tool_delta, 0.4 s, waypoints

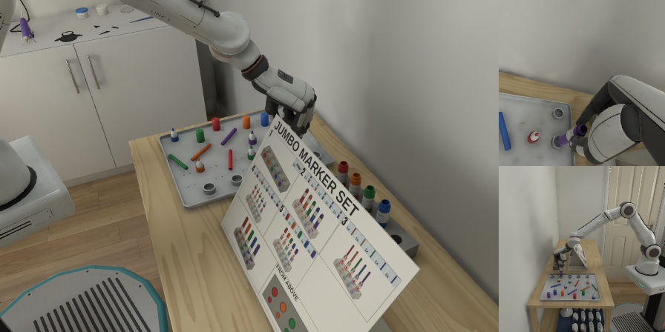R 71 597 844, 0 100 0, 99 0 -13, 7, tips 21 45 176, 22 85 178, 9 62 91, -14 59 81, -31 59 73. Base. Camera 715, -4 64 77, 100 6 0

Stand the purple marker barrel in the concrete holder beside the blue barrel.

R452541450500500505493t502514496i502485496m500502498r500501500l501500499
